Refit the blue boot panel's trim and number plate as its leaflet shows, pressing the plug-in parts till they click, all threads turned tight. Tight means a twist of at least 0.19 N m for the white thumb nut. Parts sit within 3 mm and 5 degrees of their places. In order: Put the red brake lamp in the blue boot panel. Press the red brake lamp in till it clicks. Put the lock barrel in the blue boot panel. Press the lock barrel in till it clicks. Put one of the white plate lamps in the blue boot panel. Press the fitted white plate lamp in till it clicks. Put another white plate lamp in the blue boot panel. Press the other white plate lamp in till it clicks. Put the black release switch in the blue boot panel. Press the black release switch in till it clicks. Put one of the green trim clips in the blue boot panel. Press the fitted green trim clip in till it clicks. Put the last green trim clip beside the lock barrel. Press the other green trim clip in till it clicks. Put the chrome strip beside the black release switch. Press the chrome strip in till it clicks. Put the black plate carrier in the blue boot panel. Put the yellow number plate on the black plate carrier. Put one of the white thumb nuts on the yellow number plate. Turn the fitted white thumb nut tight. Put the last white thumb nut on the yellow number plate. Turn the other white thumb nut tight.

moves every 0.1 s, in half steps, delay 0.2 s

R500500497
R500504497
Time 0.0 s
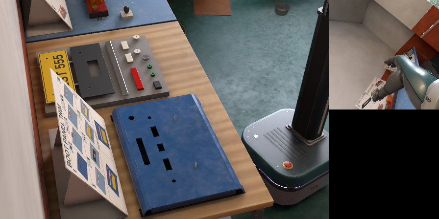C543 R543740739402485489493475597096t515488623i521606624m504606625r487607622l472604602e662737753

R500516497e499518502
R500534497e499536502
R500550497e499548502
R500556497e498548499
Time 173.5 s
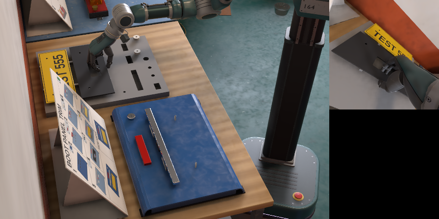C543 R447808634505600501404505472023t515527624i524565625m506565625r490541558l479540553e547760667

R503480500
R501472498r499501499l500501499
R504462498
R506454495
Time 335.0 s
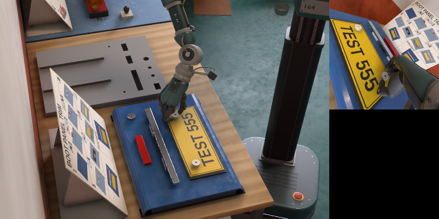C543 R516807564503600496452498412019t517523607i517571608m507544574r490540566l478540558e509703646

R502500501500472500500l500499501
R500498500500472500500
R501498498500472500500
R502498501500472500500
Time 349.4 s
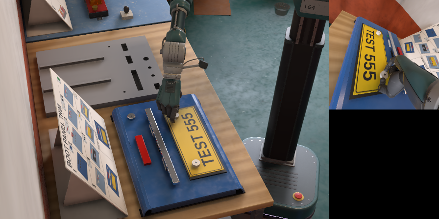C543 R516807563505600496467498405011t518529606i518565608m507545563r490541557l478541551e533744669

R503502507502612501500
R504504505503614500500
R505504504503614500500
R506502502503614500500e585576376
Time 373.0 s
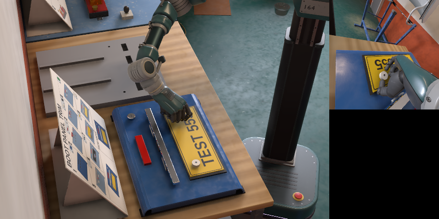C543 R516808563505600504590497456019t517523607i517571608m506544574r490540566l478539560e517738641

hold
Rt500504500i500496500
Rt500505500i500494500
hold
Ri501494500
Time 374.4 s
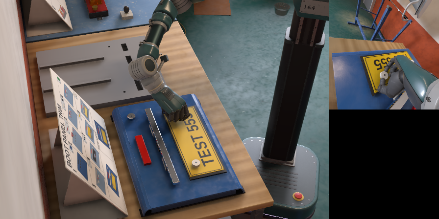C543 R516808563505600503582498442011t518528607i517564608m507544570r490540562l479539556e518737644

R501500506500542500500t502524487i505475483m500500497r500501497l500500498
Rt503524487m500500497l500501498
R500500503m500500497r500501498
Rm500501498r500501498l500501499
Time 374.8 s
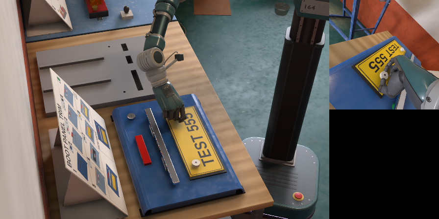C543 R516808563506600501555497416010t516529607i518564609m507544566r490540558l479539553e518732654

hold
R499500504500520503500
R499500504502548501500m500500499r500502499l500501499
R497500508502568501500e490444527
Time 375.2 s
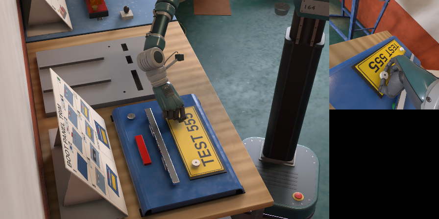C543 R516808563506600501554497416011t516529607i518564609m507545563r490541557l478541552e518732655

R498500506500562500500e484436515
R499500504499534502500
hold
hold
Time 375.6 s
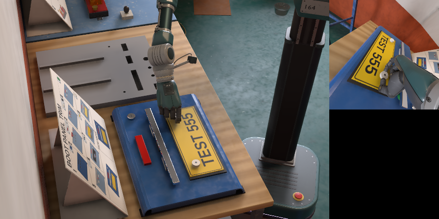C543 R516808563506600499517498402011t516529607i518564609m507545562r490543556l478542551e517723659

R499500504502522501500e504500508
R498500506502542501500e520524527
R498500506500540500500
R498500506500522500500
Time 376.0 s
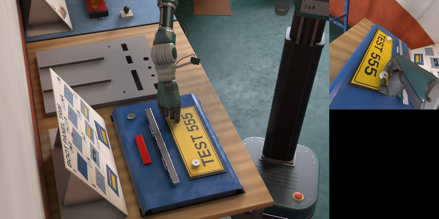C543 R516808563505600498507498400011t516529607i518564609m507545562r490543556l478542551e516721659

hold
hold
Rt505521488i504477485
R496500505500498500500t502510495i501488494
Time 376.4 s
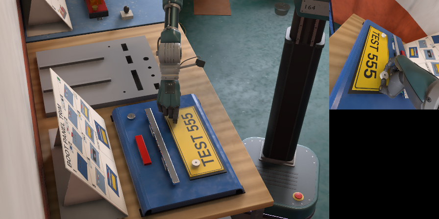C543 R516808563505600497494497400010t515529607i519564609m507545562r490543556l478542551e520726664

Rt500499500i500499500
R499500504502494501500i500501500
R502500504502476501500t499498500i501502500
R500502503502458501500t499497500i500502499e475466467
R499502502500448500500t499496500i500502499e496514482
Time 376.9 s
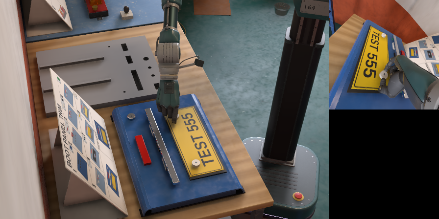C543 R516808564506600497496497400012t516528607i518566609m507545562r490543556l478542551e519725663

R504500501500442500500t500496500i499504499m500499505r500498504l500499504e521570495
R507498500498422499500t501498500i499503499m500499506l500499503e522586479
R508498496498402499500t502499500m500500506r500498507l501498506
R506498495498390499500i500500499m500500506l500500503
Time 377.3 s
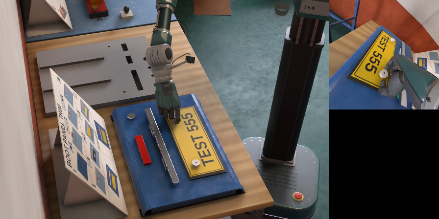C543 R515808564505600500534498406019t515524607i517571608m507544565r490542558l478541553e519730658

R506498495498394499500i500499500m500500506l500500503
R504496498500430500500r500500502l500500502
Rr500500502
hold
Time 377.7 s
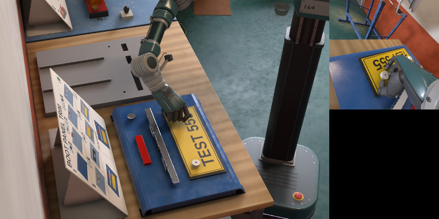C543 R516808563505600503583497444019t516523607i517571607m507544572r490540563l478540557e518737645

R499500504500500500500r500500502l501500501
hold
hold
Rl500499501
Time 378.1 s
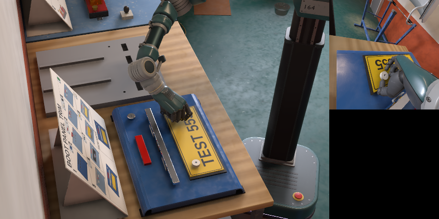C543 R516808564505600504590497456019t516523607i517571608m507544574r490540565l478540559e518739642

R503498502t501505500i500495500
hold
Ri501495500
Ri500495500
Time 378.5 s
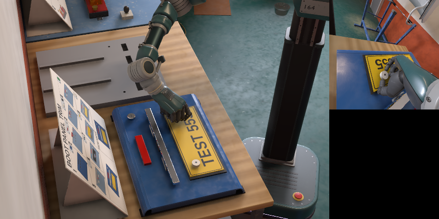C543 R516808563505600504590497456015t517526607i517568608m507544574r490540566l479539560e518739642

Rt500501499i500495500
Rt500501498i501496498r500500499l500500499
R502498501t501511494i503488493m500500498r500500497l500500498
Rt502520490i504481487m500500497l501500497
R500498503500516500500t502522489i504479486m500500497r500500497
R502498504500542500500t502524488i504476485m500500497r500500497l501501497
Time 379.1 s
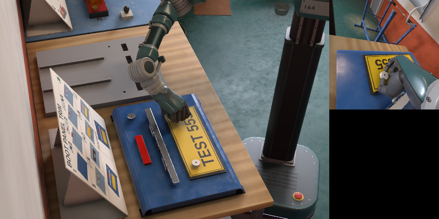C543 R516808563505600504590497456010t518529606i519564608m507544573r491540565l479539558e518739642

R502498504499548502500m500500497
R500498503500530500500m500500497r499500497l500500498
R500500500500510500500i505475483m500500497r499500497l500500498
R500500500
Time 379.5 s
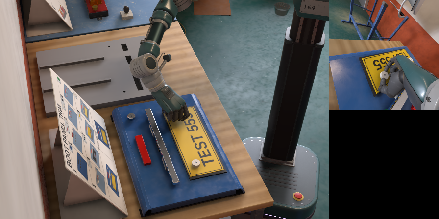C543 R516808564505600502579497438010t516529607i518564609m507544569r491540562l479540555e518736647

Rt505524486m500500497r500501497l500501498
R500500500500508500500
R499500502502544501500m500500497l500501498
R499500504502580501500e520490568
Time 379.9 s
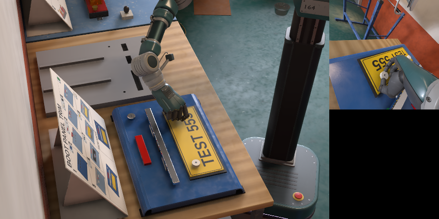C543 R516808564506600502576497435010t516529607i518564609m507544566r490540559l479540553e518736648

R499500504499572502500m500501498r500501499l500501499
hold
R497500500500510500500
R497500500t508524486r500502499
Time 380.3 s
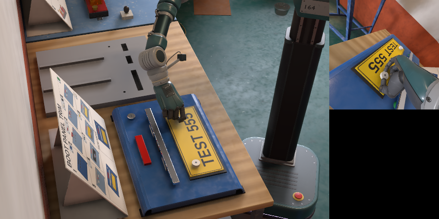C543 R516808564506600500547497412010t514530607i518564609m507544563r490541557l478541551e520734657

hold
R498500503499512502500
R498500503502534501500
R498500503502546501500
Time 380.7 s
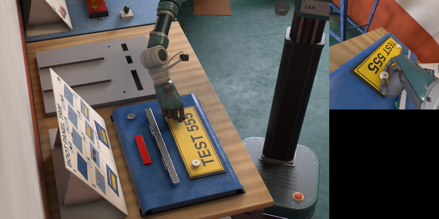C543 R516808563506600500543497410010t514529607i519564609m507545562r490543556l478541551e521734659

R498500503500532500500
hold
hold
Rt509521490i504477485
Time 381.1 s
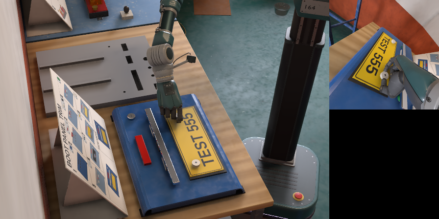C543 R516808563506600499524497403010t513530607i519564609m507545562r490543556l478541551e521732662

Rt504509496i501489495
Rt500499500i501500500
Ri501501500
Rt500498500i500502500
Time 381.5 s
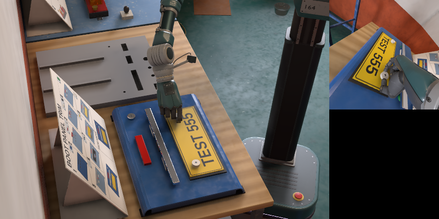C543 R516808563507600499523497403010t513529607i519564609m507545562r490543556l478541551e521732662

Rt499497500i499502500
Rt499495500i499504499m500500501
Rt501492501i498509498m500499505r500499502l501498503
Rt503494500i498508498m500498507r500498506l501498505
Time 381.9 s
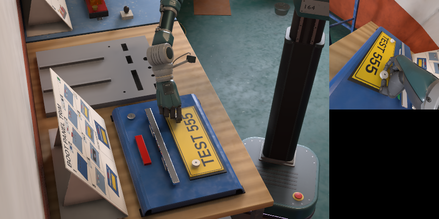C543 R516808564506600498522497403015t513527607i519568610m507545562r490543556l478541551e521732662

Ri498504499m500498508r500498504l500499504
Ri499499500m500500506r500498506l500500502
R503490500t501500499m500501504r500499505l500500502
R502478501502502501500
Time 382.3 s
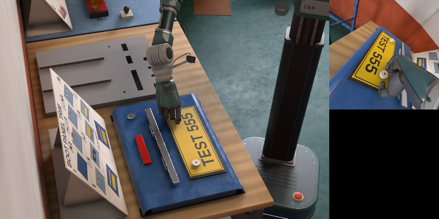C543 R515808564506600499522497402024t515520607i517576608m507543571r490541561l478540555e521732662

R502470501502524501500m500500501l500500502e506490519
R503466502502552501500r500500501l500500502e535528540
R505466504500574500500m500500501e569578548
R502472504500588500500e589606534
